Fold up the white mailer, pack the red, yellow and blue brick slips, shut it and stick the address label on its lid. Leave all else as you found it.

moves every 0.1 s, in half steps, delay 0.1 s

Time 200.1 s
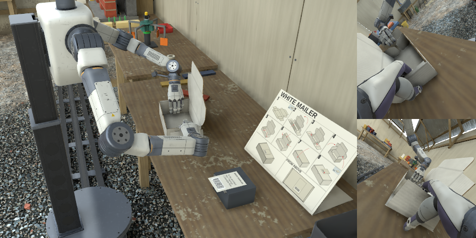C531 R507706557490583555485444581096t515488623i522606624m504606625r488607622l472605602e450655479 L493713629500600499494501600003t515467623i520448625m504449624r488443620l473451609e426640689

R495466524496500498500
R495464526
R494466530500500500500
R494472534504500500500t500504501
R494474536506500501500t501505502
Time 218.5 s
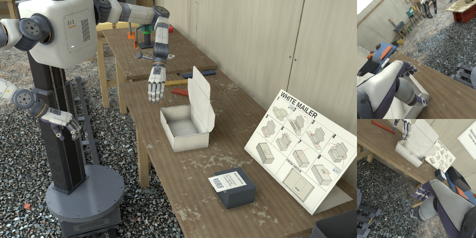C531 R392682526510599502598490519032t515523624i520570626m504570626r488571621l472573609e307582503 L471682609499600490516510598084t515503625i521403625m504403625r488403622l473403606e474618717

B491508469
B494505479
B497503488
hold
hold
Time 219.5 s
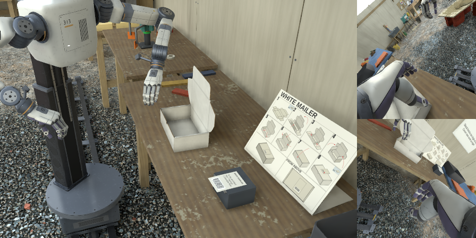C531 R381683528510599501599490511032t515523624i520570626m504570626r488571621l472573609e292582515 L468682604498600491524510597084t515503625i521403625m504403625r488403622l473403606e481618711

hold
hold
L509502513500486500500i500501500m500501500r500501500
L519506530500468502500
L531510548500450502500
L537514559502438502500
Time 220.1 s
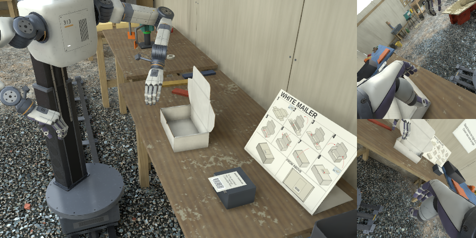C531 R381683528510599501599490511032t515523624i520570626m504570626r488571621l472573609e292582515 L469683606499600490515510598084t515503625i521404625m504404625r488404621l473403606e479618714

L541514563502432502500
L541514565502430504500
L543514565500430504500
L543514563500430502500
L543516563502428502500
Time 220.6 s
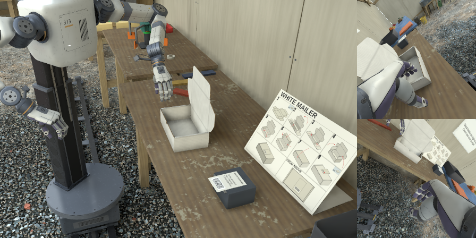C531 R381683528510599501599490511032t515523624i520570626m504570626r488571621l472573609e292582515 L479686622501600491460508591083t515503625i521404625m504404625r488404621l473403606e470617728

L543514563502430502500
L545514566502428504500
L543514563502430504500
L543516565502428502500
L543516563502430502500
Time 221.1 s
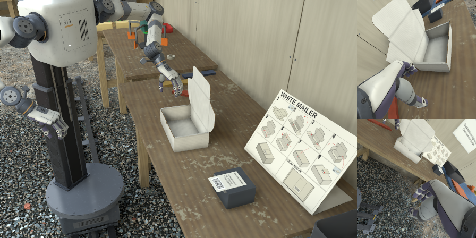C531 R381683528510599501599490511032t515523624i520570626m504570626r488571621l472573609e292582515 L490690638502600493415506553083t515503625i521404625m504404625r488404621l473403606e465616733

L543516563502430502500e505504495
L543516563502430504500
L543514563502430502500
L543514563502430504500
L543516565502430504500
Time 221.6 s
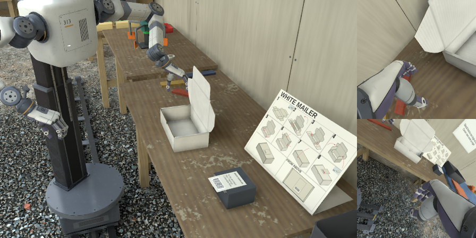C531 R381683528510599501599490511032t515523624i520570626m504570626r488571621l472573609e292582515 L501694653503600496400503496083t515503625i521404625m504404625r488404621l473403606e466617732

L543516565502430502500
L543514563504432502500
L543514563502430502500
L543514563502430504500
L541514563502432504500
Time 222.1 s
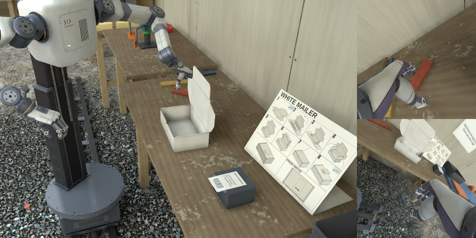C531 R381683528510599501599490511032t515523624i520570626m504570626r488571621l472573609e292582515 L512697669502600498420501440083t515503625i521404625m504404625r488404621l473403606e467621730

L536512553502442502500
L527508542502456502500e510506487
L516506522502476502500e507500493
hold
L500500500
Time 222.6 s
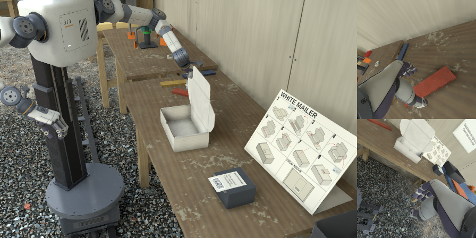C531 R381683528510599501599490511032t515523624i520570626m504570626r488571621l472573609e292582515 L520700681500600500453500412083t515503625i521404625m504404625r488404621l473403606e469623726

hold
hold
L500520498t500496500i500507500m500505500r500505500l500503501
L498540498
L498552498t500496500i500507500m500505500r500505500
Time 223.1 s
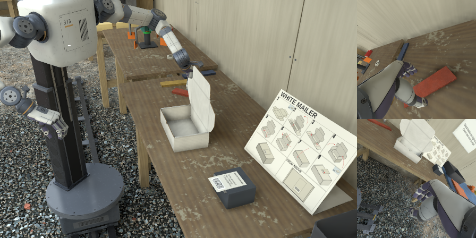C531 R381683528510599501599490511032t515523624i520570626m504570626r488571621l472573609e292582515 L520702681500600500453500412078t515500625i521408625m504407625r488407621l473405607e469624726

L500548498t500496500i500507501m500505501r500505500l500508502
L500546500t500496500i500507501m500505501r500505500l500511502
L500542498t500496500m500505500r500505500l500510502
L498526500t500496500i500504500m500505500r500505500l500507501
Lt500496500i500504500m500505500r500505500l500505500
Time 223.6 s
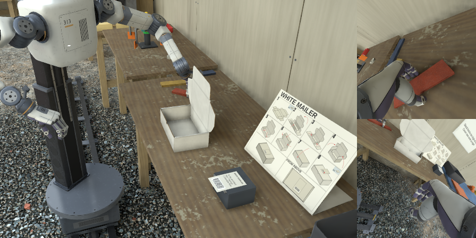C531 R381683528510599501599490511032t515523624i520570626m504570626r488571621l472573609e292582515 L519714681499600500453500412063t515494625i521418626m504414626r488414621l473417609e469630723

L500500500t500496500i500505500m500505500r500505500l500504500
Lt500496500i500506500m500505500r500505500l500504500
Lt500496500i500500499m500506500r500505500l500504500
Lt500495500m500506500r500505500l500504500
Lt500495500i500498500m500506500r500505500l500504500
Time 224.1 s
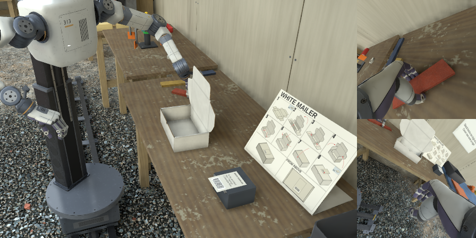C531 R381683528510599501599490511032t515523624i520570626m504570626r488571621l472573609e292582515 L519714681500600500453500412051t515488625i521422625m504423626r488422622l473424609e469630722

Lt500495500m500500499r500505500l500504500
L500500500t500493499i500504500m500502499r500501500l500501500
Lt501480497i500511499m500506498r500502500
Lt502468492i500516497m500510497r500504499
Lt502467491i500516497m500511497r500505499
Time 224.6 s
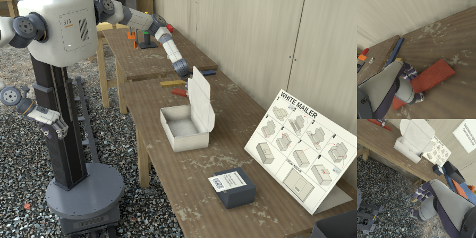C531 R381683528510599501599490511032t515523624i520570626m504570626r488571621l472573609e292582515 L519714681500600500453500412045t516484624i521424625m504424625r488424622l473427609e469630722

Lt502465490i499518496m500514497r500506499l499502500
hold
L500494500t501466490l500502500
L500488500i500518496
L502472500
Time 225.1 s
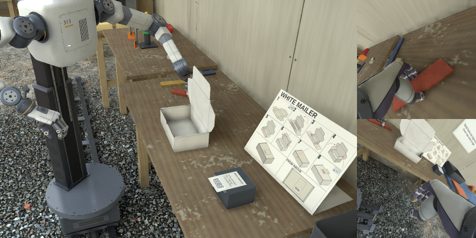C531 R381683528510599501599490511032t515523624i520570626m504570626r488571621l472573609e292582515 L519714681500600500453500412044t517483624i520424625m504425626r487425622l472429609e469630722

L500456500
L500444500
L498446500
L500464500
Lt499466490
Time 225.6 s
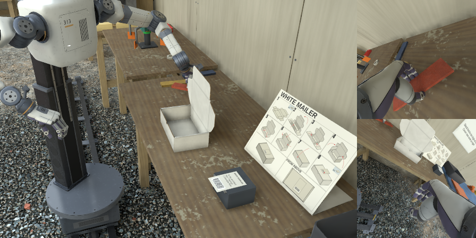C531 R381683528510599501599490511032t515523624i520570626m504570626r488571621l472573609e292582515 L519703681500600500453500412044t517483624i520424625m504425626r487425622l473429609e469626725

hold
hold
L482494480500502500500
L461488457500508500500
L438480432500514500500e508510485
L423476418500516500500e511516477
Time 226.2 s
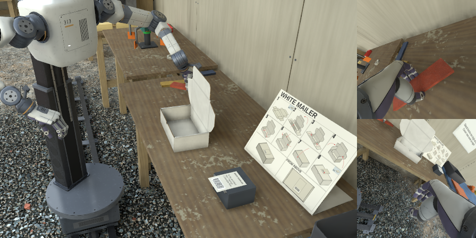C531 R381682528510600501599490511032t515523624i520570626m504570626r488571621l472573609e292582515 L516702677500600500451500413044t516483624i520424625m504425626r487425622l473429609e469626725

L419472406500518500500e514528465
L419472404500520500500e515536456
L423470400500522500500e519540446
L429468399500524500500e524536432
L443468390500526502500e547506413
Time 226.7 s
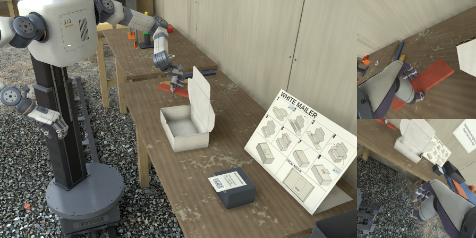C531 R381683528510600501599490511032t515523624i520570626m504570626r488571621l472573609e292582515 L497695655500600500438500421044t516483624i520424625m504425626r487425622l473429609e472633716

L459468386500528502500t498466490r501506499e562476399
L486476380500530500500e557474392
L512486381500530500500e536490398
L534494381500530502500e523498406
L548500383500528502500e517500411
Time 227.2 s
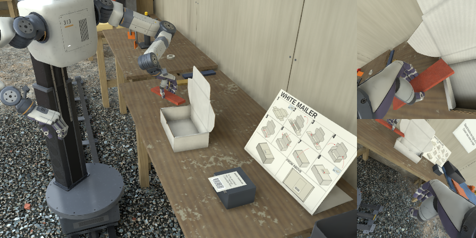C531 R381683528510600501599490511032t515523624i520570626m504570626r488571621l472573609e292582515 L489690630501600500423501436044t515484624i520425625m504425626r487425622l473429609e483632692

L554504386498528500500e514494415
L556504386498528500500
L550500381498530500500
L540494382500530500500
L524490398498526498500
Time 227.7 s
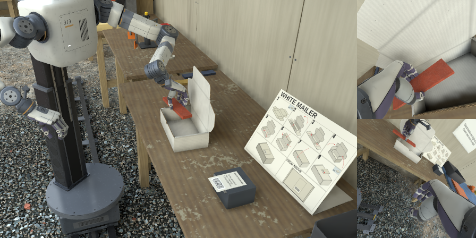C531 R381683528510600501599490511032t515523624i520570626m504570626r488571621l472573609e292582515 L500690602500600500410500457044t515484624i520425625m504425626r487425622l473429609e486631670

L515490423498520498500e497488443
L507494457498512500500e500488468
Le501494488
hold
hold
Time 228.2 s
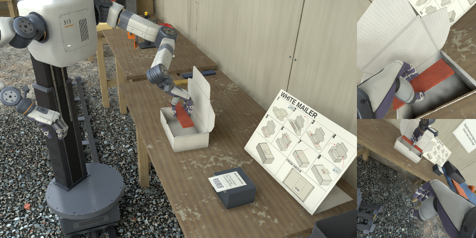C531 R381683528510599501599490511032t515523624i520570626m504570626r488571621l472573609e292582515 L505689582500600500404500473044t515484624i521425625m504425626r487425622l473429609e486629658

hold
L498522498500504500500
L498548496500506500500
L498568498
L500570498
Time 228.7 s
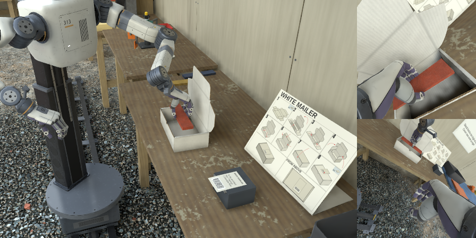C531 R381683528510599501599490511032t515523624i520570626m504570626r488571621l472573609e292582515 L504693582500600500403500475044t514484624i521425625m504425626r487425622l473429609e485631658

L500574500e483528490
L500570500e483526488
L500554500e487520490
L498538502
L500516500
